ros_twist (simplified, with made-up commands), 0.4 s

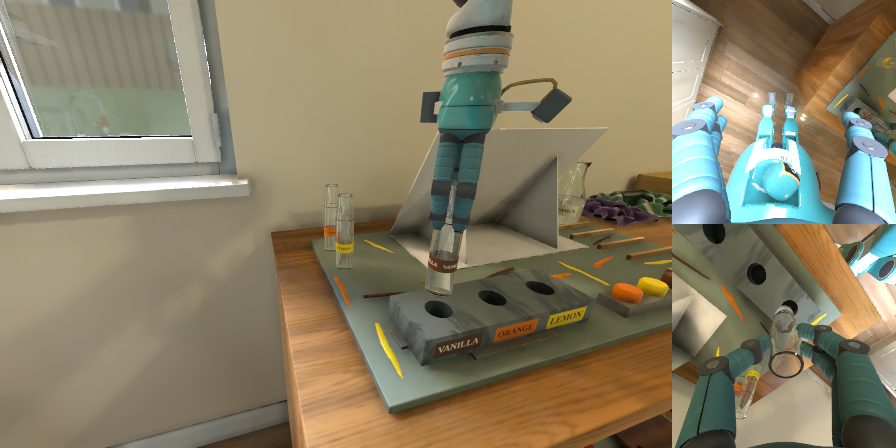R 289 -385 188, 1 -3 -100, -32 95 -3, 26, tips 0 -22 145, 12 21 147, -12 21 147. L 439 -21 429, 1 0 -100, 0 -100 0, 126, tips 0 75 145, 12 -74 147, -12 -74 147. Base. Head -46 21. Camera 173 -66 291, 65 -67 -36, -72 -70 0

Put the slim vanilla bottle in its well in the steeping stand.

right_twist: {linear: {x: -0.017, y: 0.011, z: -0.011}, angular: {x: 0.04, y: 0.02, z: 0.02}}
right_gripper: {position: 0.011}
right_thumb: {thumb_x: 0.000, thumb_y: 0.000, thumb_z: 0.000}
right_index: {index_x: 0.000, index_y: 0.000, index_z: 0.000}
right_middle: {middle_x: 0.000, middle_y: 0.000, middle_z: 0.000}
left_twist: {linear: {x: 0.000, y: 0.000, z: 0.000}, angular: {x: 0.00, y: 0.00, z: 0.00}}
left_gripper: {position: 0.126}
left_thumb: {thumb_x: 0.000, thumb_y: 0.000, thumb_z: 0.000}
left_index: {index_x: 0.000, index_y: 0.000, index_z: 0.000}
left_middle: {middle_x: 0.000, middle_y: 0.000, middle_z: 0.000}
cmd_vel: {linear: {x: 0.000, y: 0.000}, angular: {z: 0.000}}
head: {pan: 0.00, tilt: 0.00}
